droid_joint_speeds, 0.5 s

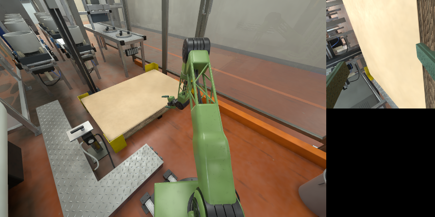R joints 1 57 116 -44 -57 -85, 925 124 312, 67 57 -48, -36 -31 -88, 104. Torso joints 164. Base. Head -3 44. Camera 22 190 1089, 72 -4 -69, -5 -100 0

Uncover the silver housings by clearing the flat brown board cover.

done
